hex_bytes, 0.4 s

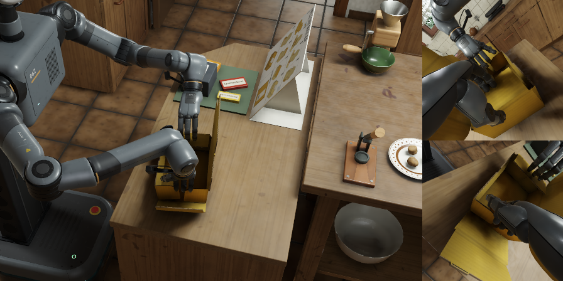R -43 1304 1025, 2 94 -33, 3 33 94, 0, tips 67 95 80, 27 81 105, 6 84 111, -16 79 106. L -31 1279 1282, 2 97 -22, 8 22 97, 50, tips 17 -13 123, 27 -79 124, 6 -81 124, -16 -80 121. Base. Camera 2179, 3 72 70, 100 -4 0

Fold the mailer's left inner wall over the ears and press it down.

800800800800800800FFF8008008008008008008008008008008008007BA83492C75480880E79E8008008008077F680B800800800800800800800800800
